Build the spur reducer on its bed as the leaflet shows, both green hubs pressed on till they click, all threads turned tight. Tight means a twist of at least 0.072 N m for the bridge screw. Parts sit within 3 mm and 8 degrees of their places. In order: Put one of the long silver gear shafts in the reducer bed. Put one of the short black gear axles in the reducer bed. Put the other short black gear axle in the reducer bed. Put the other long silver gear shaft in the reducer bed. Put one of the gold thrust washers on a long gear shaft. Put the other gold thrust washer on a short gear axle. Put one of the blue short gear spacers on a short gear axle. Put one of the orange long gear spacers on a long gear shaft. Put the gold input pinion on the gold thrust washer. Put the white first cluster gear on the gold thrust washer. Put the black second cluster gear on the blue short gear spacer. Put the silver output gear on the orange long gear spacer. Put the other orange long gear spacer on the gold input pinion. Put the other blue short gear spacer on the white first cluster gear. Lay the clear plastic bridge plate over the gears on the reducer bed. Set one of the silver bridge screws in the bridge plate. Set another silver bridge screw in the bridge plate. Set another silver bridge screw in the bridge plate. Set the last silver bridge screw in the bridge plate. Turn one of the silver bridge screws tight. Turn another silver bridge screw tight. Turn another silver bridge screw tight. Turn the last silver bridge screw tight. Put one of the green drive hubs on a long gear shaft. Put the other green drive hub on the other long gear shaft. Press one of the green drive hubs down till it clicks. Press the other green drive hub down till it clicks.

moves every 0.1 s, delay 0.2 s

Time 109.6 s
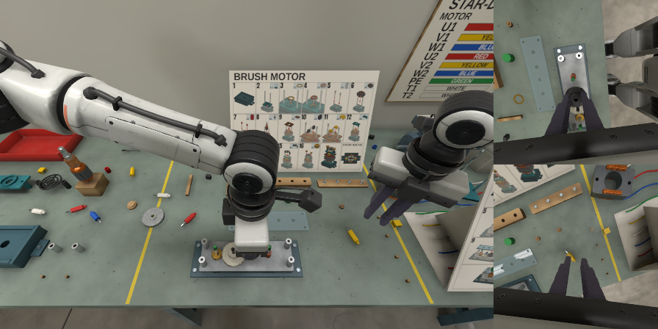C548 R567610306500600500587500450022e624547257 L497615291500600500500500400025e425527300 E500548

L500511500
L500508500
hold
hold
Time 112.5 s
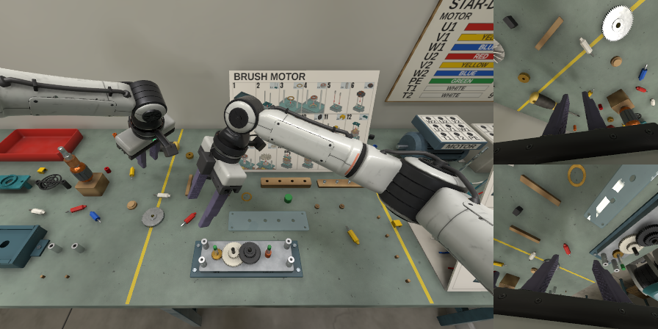C548 R461616313455586477544499410075e560567294 L419615358461588528441499420030e398524290 E500548

R441505508499510509500 L451502546507512506500
R455509507499508508500 L452501546508513506500
R472513505500506505500 L452501546509513506500
R488509504 L453502546509512506500
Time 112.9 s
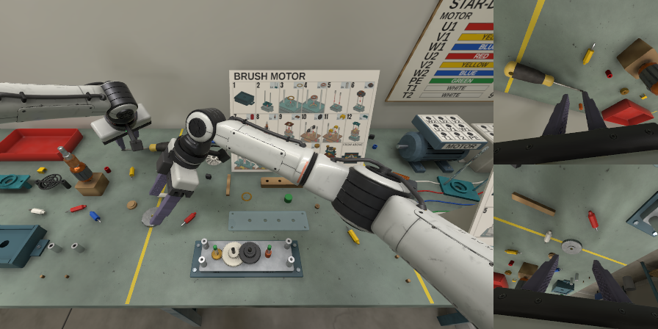C548 R435617316442579480530499405075e541569292 L397616378459580543427499432030e393530288 E500548

R497503503501501501500 L456503545508512505500
L467508535507510504500
L480512523506507503500
L492509511504504501500
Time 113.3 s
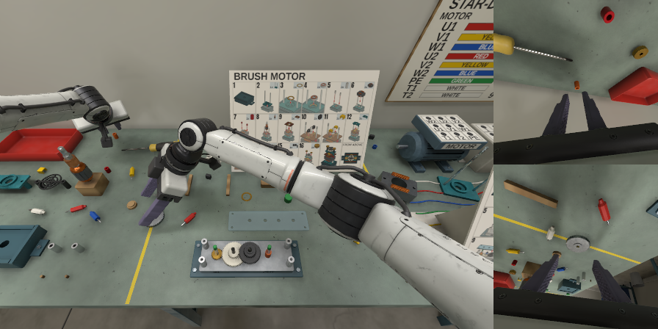C548 R429620317439577483526500404075e535570290 L378617395461573557417499444030e393538288 E500548

L500503504
hold
hold
hold
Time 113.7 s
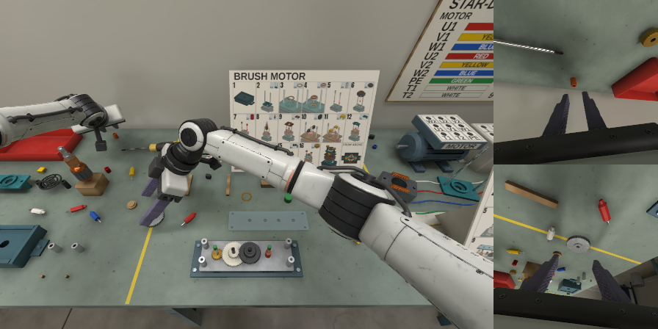C548 R430620317438577483526500404075e536571290 L372620401463568563414500450030e395544289 E500548

hold
hold
L501501500
hold
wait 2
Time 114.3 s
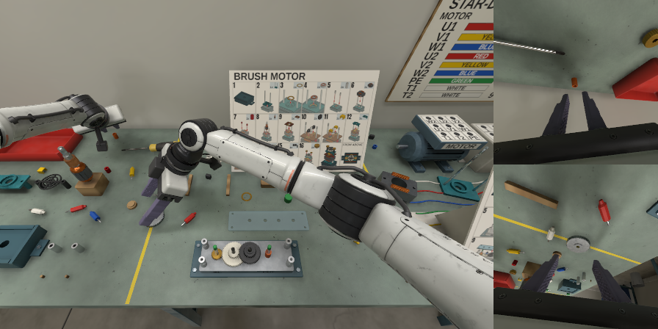C548 R430620317438577483526500404075e536571290 L372620401463568563414500450030e395544289 E500548

R500506499
R500512498
R500518499
R500521500
R500517500
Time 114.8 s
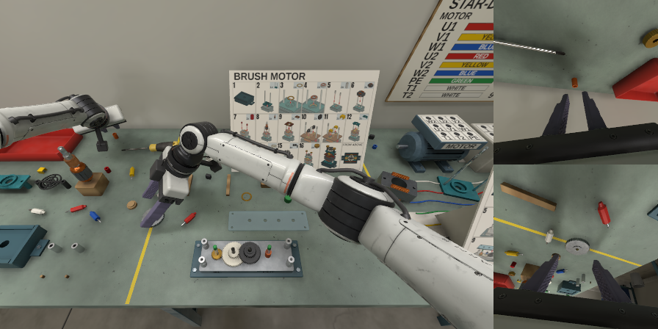C548 R430623317438577483526500404075e536572289 L372620401463568563414500450030e395544289 E500548

R500509500
R500504500
hold
hold
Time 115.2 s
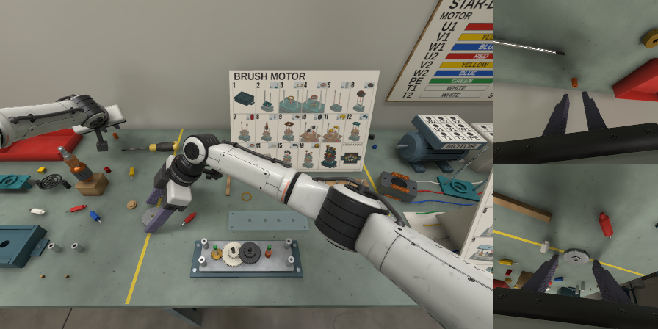C548 R430630317438577483526500404075e534574288 L372620401463568563414500450030e395544289 E500548

R500500500500500500460
R500500500500500500460
R500500500500500500460
R500500500500500500460
R500499500500500500460
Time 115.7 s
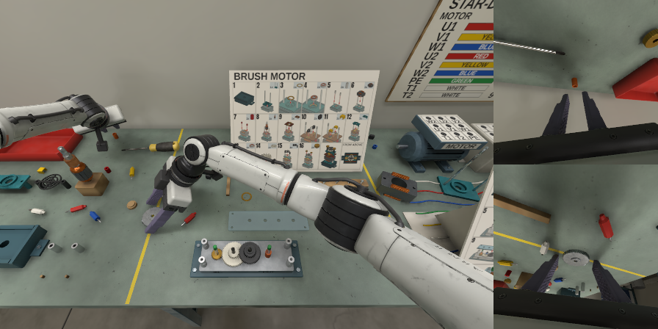C548 R430630317438577483526500404074e534575287 L372620401463568563414500450030e395544289 E500548

R500499500500500500490
R500499500500500500490
R500499500500500500490
hold
hold
hold
R500500500
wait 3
R501486500e505493505
R504471499500499501500e511488510
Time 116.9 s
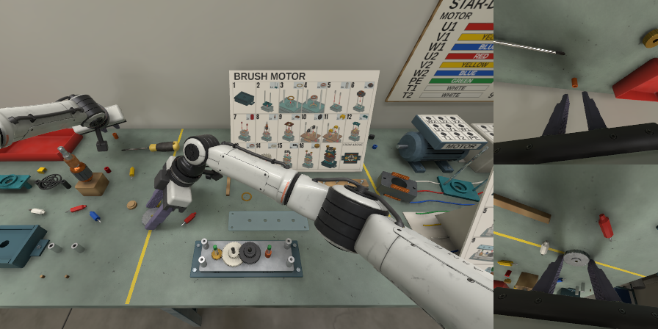C548 R430630317438577483526500404054e534574287 L372620401463568563414500450030e395544289 E500548

R514461495500497500500
R525460490500495500500
R538466486500495500500
R549476483499495500500
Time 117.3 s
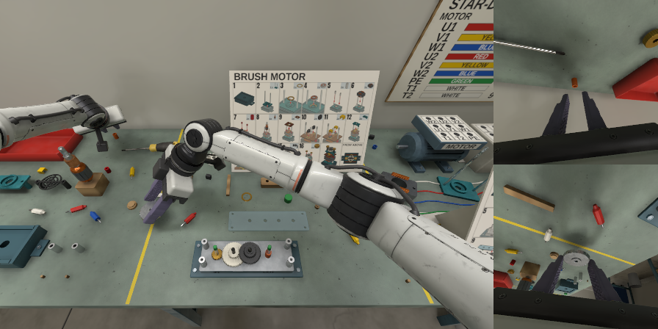C548 R432620316439577482528500404054e539571291 L372620401463568563414500450030e395544289 E500548

R556486480499494500500
R559493478499494500500
R560496478499494500500e556504488
R561497478499494500500e554501485
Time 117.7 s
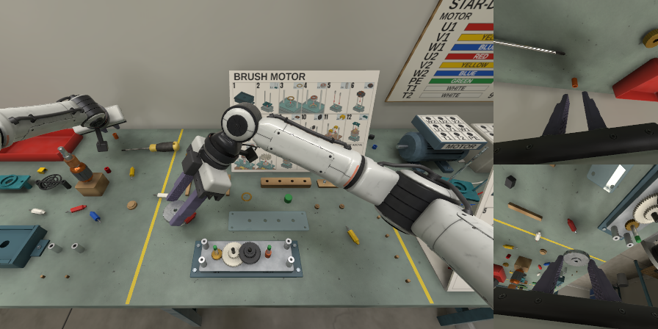C548 R456608308440577478536501407054e560571292 L372620401463568563414500450030e395544289 E500548

R561498478499494499500e552500481
R561498479499494499500e550499477
R561499479499494500500e549496474
R558500479499494500500
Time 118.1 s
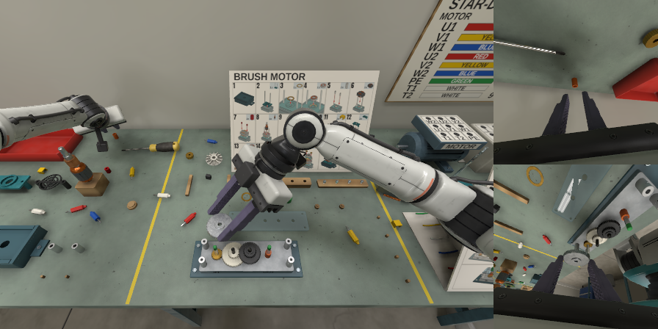C548 R482607298442577473543501410054e584573285 L372620401463568563414500450030e395544289 E500548

R544505484499495500500
R528510490
R513509495500498499500
hold
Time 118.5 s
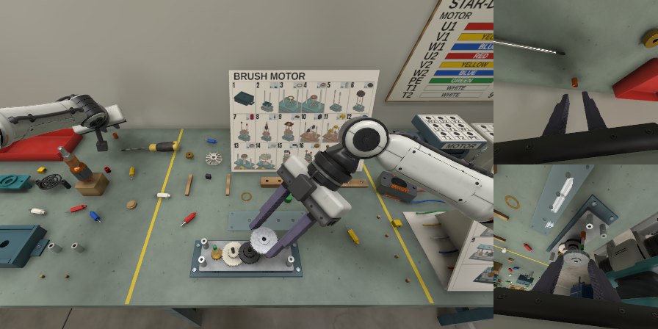C548 R504608291444577469549500413054e603571274 L372620401463568563414500450030e395544289 E500548

R501500500
hold
R500500500 L500501501
R500503500 L499506501
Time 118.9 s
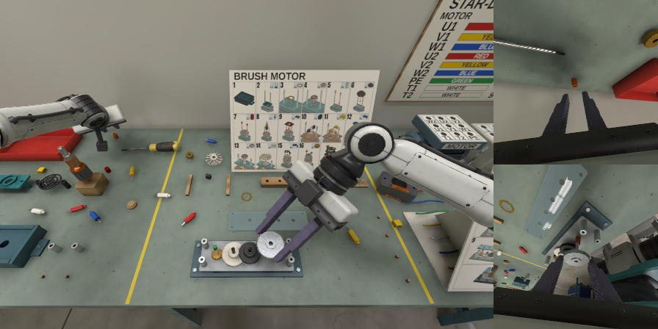C548 R506610290445577468550500414054e605571272 L372620401463568563414500450030e395544289 E500548

R500506500 L498511501
R500508500 L498515500
R500510500 L500515500
R500515500 L501512500
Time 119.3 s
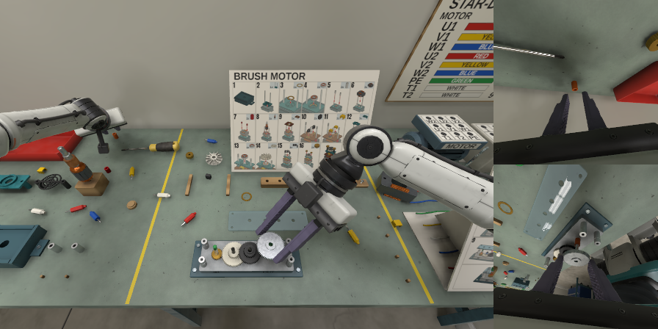C548 R506611290445577468550500414054e605571271 L372623401463568563414500450030e396546290 E500548

R500518500 L500508500
R500515500
R500509500
hold
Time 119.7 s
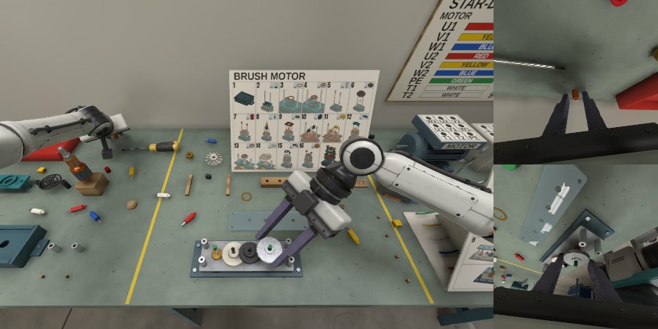C548 R506618290445577468550500414054e605573270 L372628401463568563414500450030e398550290 E500548

hold
L500500501500500500471
hold
L500501500
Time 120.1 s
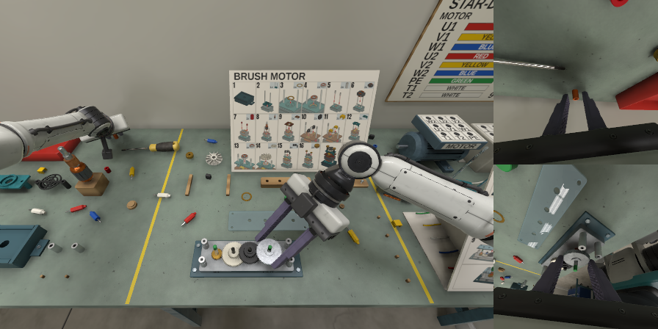C548 R506619290445577468550500414054e605574269 L372628401463568563414500450030e398550291 E500548

hold
hold
hold
hold
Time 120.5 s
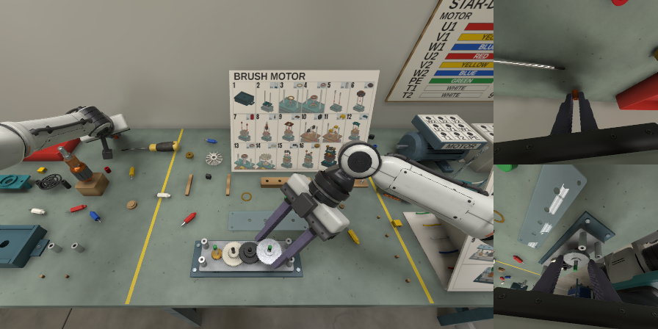C548 R506619290445577468550500414054e605574269 L372628401463568563414500450013e399550291 E500548

hold
hold
hold
L499499500
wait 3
R500501500500500500510
hold
hold
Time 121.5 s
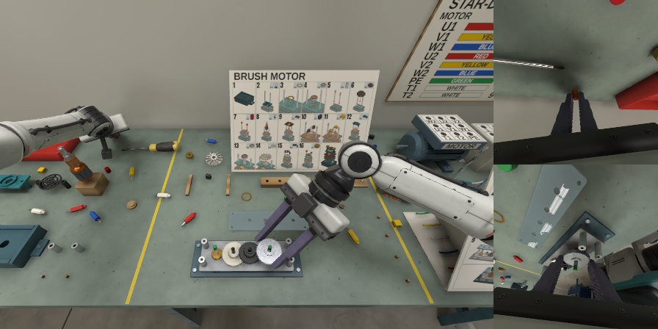C548 R506619290445577468550500414054e605574269 L371628401463568563414500450012e399550291 E500548

R500501500
R500494500 L500493499500498500500e500492502
R500483500 L500480498500495500500
R502476501501500499500 L504470494499490500500
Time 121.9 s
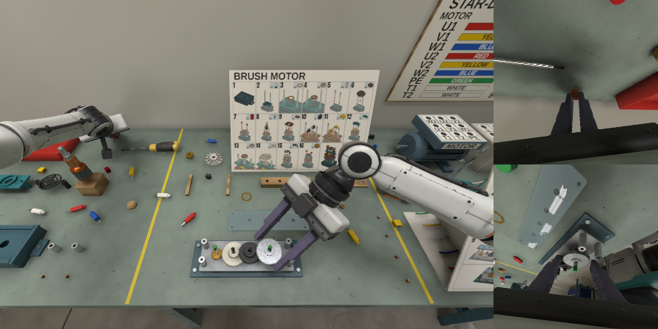C548 R506620290445577468550500414064e605574269 L371628401463568563414500450012e398550290 E500548

R507474501501500497500 L509465485499484500500
R520479505503500494500 L518467476500479500500e498477500
R539489510507500489500 L527474467500476500500
R553498513509500485500 L535482460500475500500
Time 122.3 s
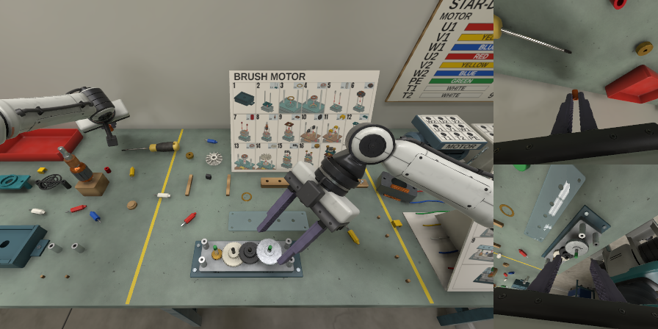C548 R507611290447579469550500413064e606571271 L374617398454568557422500438012e397541291 E500548

R559502515509500483500 L539490455499473501500
R561503516509500483500 L541496452499472501500
R561504516509500483500 L543498451499472500500e531500513
R561504515509499483500 L544499450499472500500e533501512
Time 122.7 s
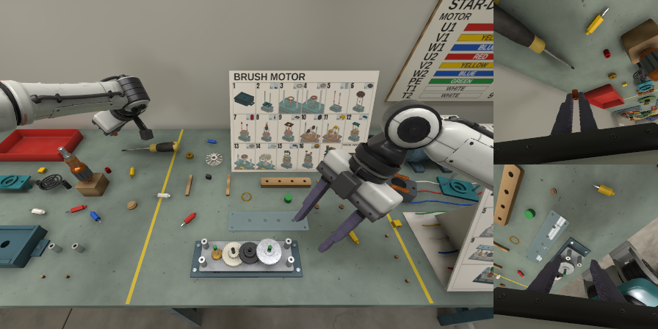C548 R532609297467592481550500413064e613562268 L390608379435568534455501411012e401535293 E500548

R560502515509499483500 L545498451499472500500e534501510
R553502513508500485500 L545499451499472499500e533503509
R541502510507500488500 L546500450499472499500e531506507
R525501507504500492500e504496494 L546500450499472500500e533502506
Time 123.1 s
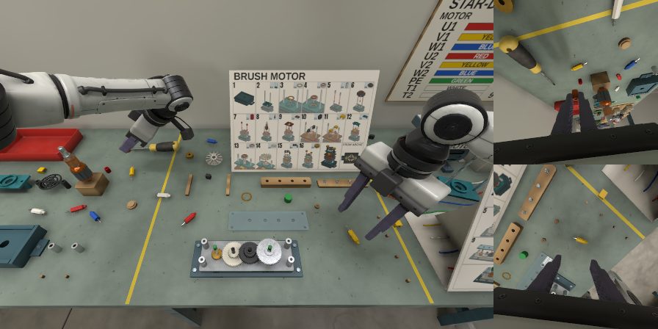C548 R558610303491599495550500414064e621554260 L409606358427568505494501400012e414534298 E500548

R510500503e502496498 L547500450499472500500e533497504
Re501496500 L548499451499472499500e529496503
L549498451499472499500e525497502
L549498451499471499500e518498501
